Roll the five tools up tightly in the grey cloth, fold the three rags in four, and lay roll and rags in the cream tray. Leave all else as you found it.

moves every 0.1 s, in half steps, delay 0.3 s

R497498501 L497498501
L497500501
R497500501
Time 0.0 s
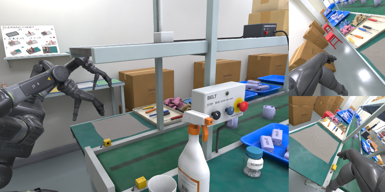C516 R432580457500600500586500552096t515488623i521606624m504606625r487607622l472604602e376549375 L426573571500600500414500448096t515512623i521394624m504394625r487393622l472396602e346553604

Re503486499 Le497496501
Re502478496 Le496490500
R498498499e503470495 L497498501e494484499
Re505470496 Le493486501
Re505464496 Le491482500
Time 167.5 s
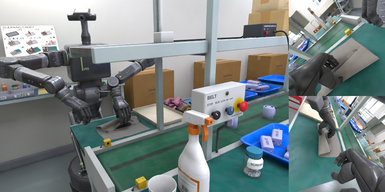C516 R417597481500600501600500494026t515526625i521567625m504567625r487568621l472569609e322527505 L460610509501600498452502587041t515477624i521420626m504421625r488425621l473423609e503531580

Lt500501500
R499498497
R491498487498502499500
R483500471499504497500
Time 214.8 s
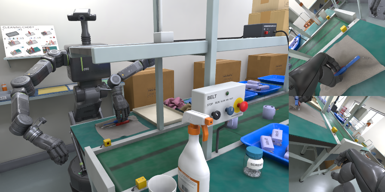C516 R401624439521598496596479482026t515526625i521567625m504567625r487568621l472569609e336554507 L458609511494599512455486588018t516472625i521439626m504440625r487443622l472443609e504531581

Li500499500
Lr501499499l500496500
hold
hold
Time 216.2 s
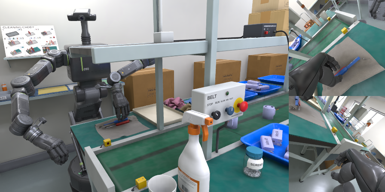C516 R401624439521598496596479482026t515526625i521567625m504567625r487568621l472569609e336554507 L458605511494599512455486588020t515471625i521435626m504436625r488436621l473433609e504529581

L501486503
Le497490496
hold
L499498502
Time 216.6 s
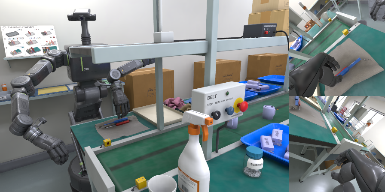C516 R401624439521598496596479482026t515526625i521567625m504567625r487568621l472569609e336554507 L458601511494599512455486588020t515471625i521435626m504436625r488436621l473433609e505527581

hold
hold
R502482510500502500500t500495500i500505500m500505500r500505500l500506500e483482498 L511496501498502499500t500504500i500496500m500495500r500495500l500496500
R503466517501506503500t500493500i500508500m500508500r500507500l500508500 L521496497496506498500t500510500i500490500m500489500r500489500l500490500
R502444526500508504500 L537496494493510496500
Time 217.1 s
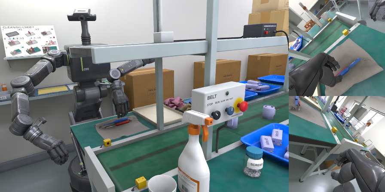C516 R401624439521598496596479482026t515526625i521567625m504567625r487568621l472569609e336554507 L458601511494599512455486588020t515471625i521435626m504436625r488436621l473433609e505526581

R505432534502510505500 L547496491490512497500l500494500
R504422536502510505500 L553494489488514496500
R506424537502510505500r500501500 L553494489488516496500
R509426536502510505500 L551496488488516496500
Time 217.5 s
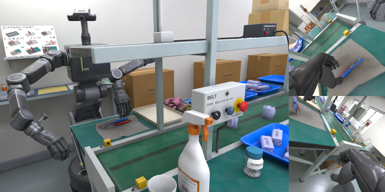C516 R401617442518598496596481478040t515520625i521574625m504575625r487574622l472577609e326546506 L463601510496599510459490591038t515480625i521426626m504426625r488425621l473424609e508526585

R513432536503512504500 L548496489490514497500
R528446537503512504500e489448499 L541498490493512496500
R543464540503512504500e512452490 L535498489495510497500
R561482540502514505500e531460484 L526500489496508500500
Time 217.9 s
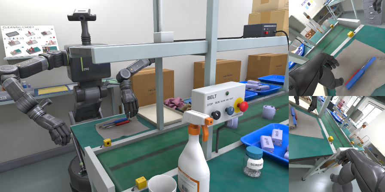C516 R403603449515599495594485471041t515519625i521575625m504575625r487575622l472577609e318534507 L473600507499600502469497595041t515481625i521425626m504425626r488425621l473423609e513526591

R569492540502514505500e543466482 L523502489497506501500
R574496540504516505500 L521504490498506499500
R574494540503516504500 L520500488498506499500
R574496540503516504500 L519502489498506499500
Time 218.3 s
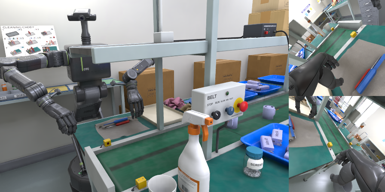C516 R411597457511599495592488462041t515519625i521575625m504575625r487576622l472577609e322526505 L480600504500600499475501597041t515481625i521425626m504425626r488425621l473423609e514526593

R574498540503514504500 L519502489497508501500e500496500
R572498539502514505500 L519502489497508501500
R572498539502516505500 L520500488498506499500
R570502538503516504500e570502491 L517504489498506499500
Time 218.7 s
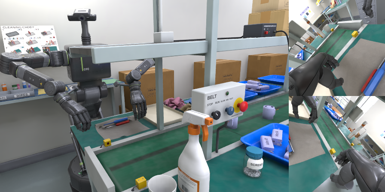C516 R426597464508600497588491453041t515519625i521575625m504575625r487576622l472577609e334522501 L484601502501600498480502598041t515481625i521425626m504425626r488425621l473423609e514526593

R568506535503514504500e568504494 L516508490498506499500
R554514525501510503500e560510497 L513510493
R543518517 L508512493
R530526506 L505516494
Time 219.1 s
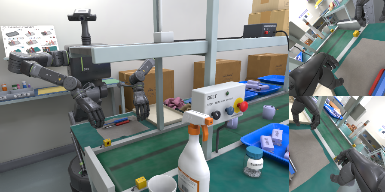C516 R440597472504600498583495444041t515519625i521575625m504575625r487576622l472577609e347522500 L488602499501600497485503599041t515481625i521425626m504425626r488425621l473423609e514527592

R527532505 L504518493
R528534503 L504520493
R525534504 L503520495
R523526503 L502516496
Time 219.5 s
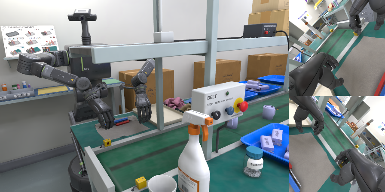C516 R448602474503600498581496441041t515519625i521575625m504575625r487576622l472577609e355526500 L490606497501600497486503599041t515481625i521425626m504425626r488425621l473423609e513529591

R516520504 L502510496
hold
R501502503500500500500
L499498502
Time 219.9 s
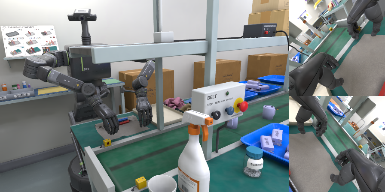C516 R454609475503600498581496442041t515519625i521575625m504575625r487576622l472577609e360530500 L490610496501600497486503599041t515481625i521425626m504425626r488425621l473423609e512531590

hold
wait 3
R497498501 L497498501
hold
hold
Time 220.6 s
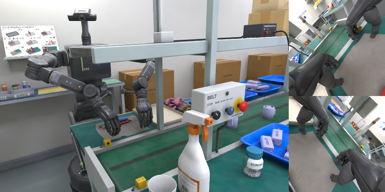C516 R454610475503600498581496442041t515519625i521575625m504575625r487576622l472577609e361531500 L491610495501600497486503599041t515481625i521425626m504425626r488425621l473423609e512532590

hold
R498508504 L497506505
R497516505 L496514507
R496520507 L495520509
R496518507 L496518507
R497512505e506504501 L497512505
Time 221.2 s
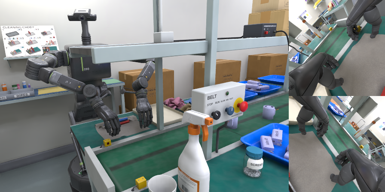C516 R454611475503600498581496441041t515519625i521575625m504575625r487576622l472577609e361532500 L490611496501600497486503599041t515481625i521425626m504425626r488425621l473423609e512533590

hold
hold
hold
R495502504t501503500i500497500m500498500r500497500l500496500 L500506504t501497500i500505500m500503500r500502500l500502500
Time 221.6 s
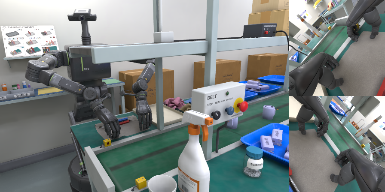C516 R453614476503600498581496441040t515519625i521575625m504575625r487576622l472577609e361533501 L490614497501600497486503599040t514481624i521425626m504425626r488425621l473423609e511534590

R493502505t500505500i500495500m500495500r500495500l500494500 L498506508t501494500i500507500m500506500r500504500l500504500
R490502506t501505500i500495500r500495500 L498504513i500507500r500504500l500504500
R490502506t500504500i500495500m500495500r500495500l501494500 L498504513i500507500m500506500r500504500l500505500
R492502507t500504500i500495500m500495500r500495500l501495500 L499504511t501496500i500507500m500506500r500504500l500505500
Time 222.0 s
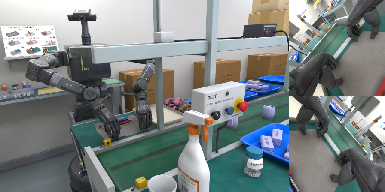C516 R453614476503600498581496442038t515521624i521574625m504574625r487574622l472575609e361533501 L490614497501600497486503599037t515480624i521428626m504427626r488425621l473424609e512534590

R492502507t500503500i500495500m500495500r500495500l500495500 L499504511t500496500i500507499m500506500r500504500l500505500
R490502506t500503500i500495500m500495500r500495500l500495500 L498504513i500507499m500506499r500504500l500505500
R490500506t501503500i500495500m500495500r500495500l500495500 L498504513t500497501i500506500m500506500r500504500l500505500
R490500506t500502500i500495500m500495500r500495500l500495500 L498504513t500497500m500505500r500504500l500505500
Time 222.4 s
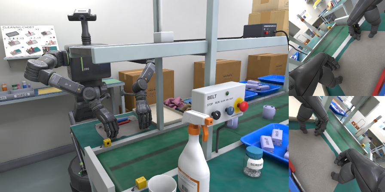C516 R452614477503600498581496442025t514527624i521567625m504567625r487567622l473568609e359533500 L490614498501600497486503599022t515473624i521437626m504435626r488431621l472430609e513534592

R492500507t500502501i500494500m500495500r500495500l500495500 L498504513t500498500m500505500r500504500l500505500
R495498506i500494500m500495500r500495500l500496500 Lt501497501r500504500l500505500
Rt500501501m500495500r500496500 L499502506r500504500l500504500e500496500
R497496501t500503501 L500500504500500500500t500497500r500504500
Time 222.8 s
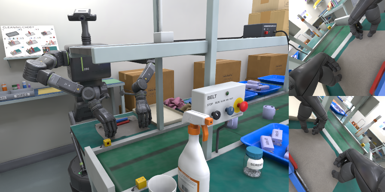C516 R450614478503600498581496442013t515533624i521561626m504561625r487561622l472562609e357533500 L489614500501600497486503599009t514467624i521443626m504441625r488436621l472436609e514534593

Rt501503499i500497499m500499499r500495500l500495500 Lt501497499i500505499m500502500r500507500l500505500
Rt501510497i499493498m500498499r500493500l500493500 Lt500498499i500501499m501500500r500504500l500501500
Rt500501500i500501500m500500501r500501500l500501500 Lt500498500
R499496502m500500501r500503500 Li500498500m500499500
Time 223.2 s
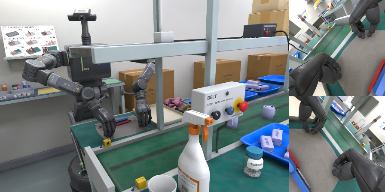C516 R450614478503600498581496442005t515536625i521556626m504556625r487557622l472559609e357533500 L489614501501600496486504599005t515464624i521444626m504444625r488441621l472441609e514533593

Ri500503501
hold
hold
R499494502 L500496504t501498500
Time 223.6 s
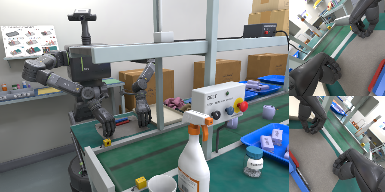C516 R450614478503600498581496442002t515538624i521556625m504556626r487556622l472558609e357533500 L489614501500600497486504599003t515463624i521445625m504444625r488444621l472442609e514533593

R498490504 L499492506
R495484506 L498486508
R494482508 L495480509t500501500
R494480508 L495478509
R495480509 L495480509
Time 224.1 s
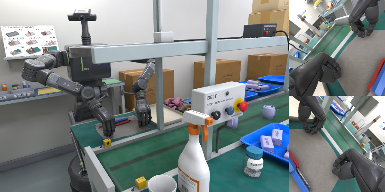C516 R450613479503600498581496441003t515538624i521556626m504556625r487556622l472559609e356532500 L489613501501600497486503599001t515461624i521444625m504444625r488444621l472442609e514533594

R495484506 L498484508
R495488504 L499488506
R497492505 L500492504
hold
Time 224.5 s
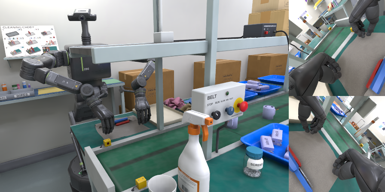C516 R448609480503600498581496442003t515538624i521556626m504556625r487556622l472559609e354530500 L488610503501600496486504599003t515462624i521444625m504444625r488444621l472442609e516531595

R499498502
hold
hold
R500500500t500495500i500505500m500505500r500505500l500505500 L498498499t500506500i500494500m500494500r500494500l500494500
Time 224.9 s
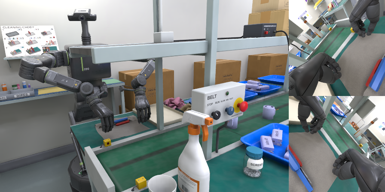C516 R448608480503600498581496441003t515538624i521556626m504556625r487556622l472559609e354530500 L488609503501600496486504599003t515462624i521444625m504444625r488444621l472442609e516531596

R503500499t500489500i500511500m500511500r500509500l501508500 L500500496t500511500i500488500m500489500r500488500l499489500
R506502496502500501500t500485500i500515500m500513500r500514500l500511500 L500502491502500501500t500516500i500484500m500486500l500488500
R509504496t500485500i500515500m500515500r501510500l500514500 L501504489t500514500i500486500m500486500r500487500l500489500
R509504496501500503500i500509500m500510500r500510500l500511500 L501504489503500499500m500491500r500490500l501490500
R509504496501500503500t500495500r500506500 L501504489
R509502496501500503500 L501504489502500501500t500502500
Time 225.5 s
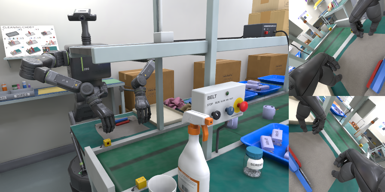C516 R449609480503600499581497441026t515526625i521568626m504567625r487567622l472568609e355530500 L489609502500600497486503599028t515474625i521431625m504432625r488433621l472431609e515531594

R508502493e520496501 L503504490502500501500
R509504496501500503500 L501504489
R508502493 L501502489503500499500
R506502496502500501500 L500502491
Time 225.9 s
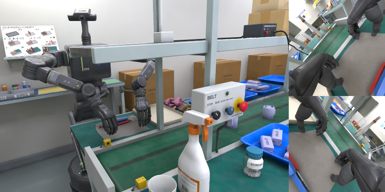C516 R451610478501600500581499441041t515519625i521574626m504575625r487575622l472577609e359530500 L489610499500600499486501599040t515481624i521425625m504425625r488424621l472422610e513531592

R504502497502500501500 L501500494
hold
hold
R499498502 L499498502
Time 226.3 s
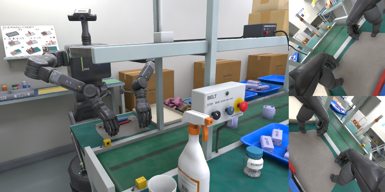C516 R452611477500600501581501441041t515519625i521574626m504575625r487575622l473577609e361530500 L490611497500600500486500599041t515481624i521425625m504425625r488424621l472422609e512532590

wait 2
R499504502 L499504502e496498494
R499510502 L499510502
R499514502 L499514502
R499512502 L499512502
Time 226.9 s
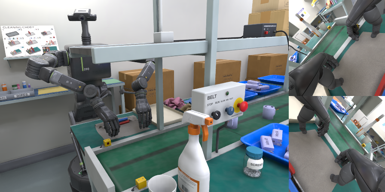C516 R453611477499600501581501441041t515519625i521574626m504575625r487575622l473577609e362530500 L490612497500600500486500599041t515481624i521425625m504425625r488424621l472422609e511532589

L499508502
R499502502
hold
Ri500501500
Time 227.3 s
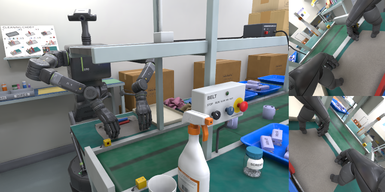C516 R453614477500600501581501441041t515519625i521574626m504575625r487575622l473577609e362532501 L490614497500600500486500599040t515481624i521426625m504425625r488424621l472422609e511533589

hold
Li499499501
Lm500499501
R496502503t500506500i500495500m500495500r500494500l500495500 L499504506t500494500i500504500m500504500r500505500l500504500
R495502504 L500504509t500495500i500505500m500505500
R492502507i500494500r500494500l500495500 L499504511502500501500t500495500i500506500m500505500
R489502508t500505500i500494500m500495500r500494500l500495500 L498504513t500495500i500506500m500505500r500504500l500504500
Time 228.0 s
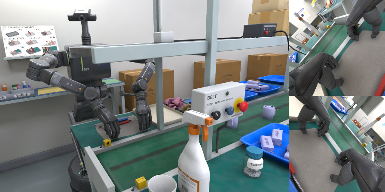C516 R453614477500600501581501441041t515519625i521574625m504575625r487575622l472577609e362532501 L489614497500600500486500599040t515481624i521426626m504425625r488424621l472422609e511533589

R489502508t500505500i500494500m500495500r500494500l500495500 L499506515i500502500m500505500r500504500l500504500
R489502508t500505500i500493499m500495500r500494500l500495500 L499506515t500496500m500505500r500504500l500504500
R487502507t500505500i500492499m500495500r500494500l500495500 L499506515t500496500m500505500r500504500l500505500
R487502507t500505500i500492499m500495500r500494500l500495500 L499506515t500495500m500505500r500504500l500505500
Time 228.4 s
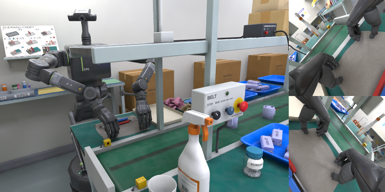C516 R452614478500600501581500441029t515526625i521571626m504568625r487567622l472570609e361532500 L489614498500600499486501599030t515475624i521428626m504432625r488431621l472428610e512533590

R487502507t500505500m500495500r500494500l500495500 L499506515t500496500i500504499m500505500r500504500l500506500
R487502507t500505500i499499499m500495500l500495500 L501506516t500496500m500505500r500504500l500506500
Rt500505500m500495500l500495500 L500504513t500496500i500504499m500505500r500504500l500506500
R494500504t500503499i500496499m500499500 L501504512t500496500i499502500r500504500l500505500
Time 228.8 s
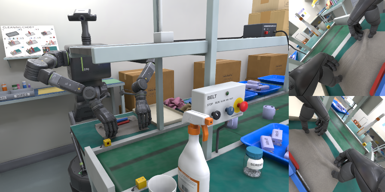C516 R451614479500600501581500442017t515532625i522565626m504562625r487559622l472564609e359532500 L489614499500600499486501599023t515470625i521425626m504438625r488436621l472434610e513533591

R496498503t501509497i500491499m500499499r500499500l500497500 L501502507t500496500r500504500
Rt501514494i500488497m500497498 L502500505t500498499i499504499r500501500l500499500
R500496500t501514495 Lt500491497i500508499m500503499r500501500
Rm500497499r500499500 Lt501486495i500511498m500505498l500499500
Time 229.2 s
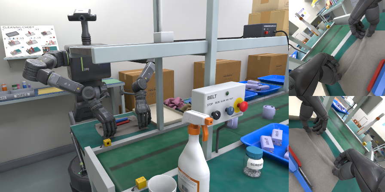C516 R449614480500600501581501441008t515537624i521563625m504558625r487556622l472558609e358532500 L489614501500600499486500599015t515465624i521426626m504443625r488441621l472441610e513533592

Rt501507497 Lt501486495i500509498
Rt501507497i499494499l501499500 Li499507499m500504499l500501500
Rr500499500 Lr500501500l501502500
hold
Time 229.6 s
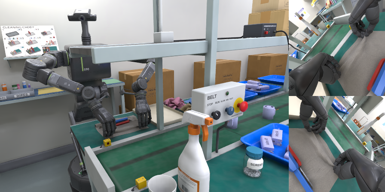C516 R449614479499600501581501441000t516545621i521558624m504555624r487555622l472557609e358532500 L489614501500600500486500599000t516454621i521434624m504447624r488442621l472440610e513533592

Rt501508497i500493498m500498500r500499500l500499500 Lt500496499i500503499m501503499r500502500
R499498502 Li500504499l500501500
Rr500499500 Lr500502500l500501500
Rl500499500 Lt500496498m500503499
R499496502t500507498r500499500 L499496502l500501500
